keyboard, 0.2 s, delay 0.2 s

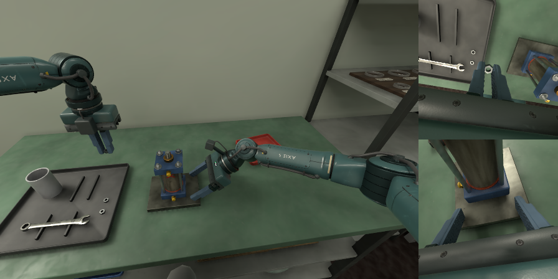R -49 471 377, -78 62 -10, -12 0 99, 85. L -284 319 378, -1 100 -1, 99 1 11, 13. Base. Camera 501, 0 61 80, 100 0 0

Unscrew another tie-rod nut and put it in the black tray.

L> a11 f50 s1 e17 x3
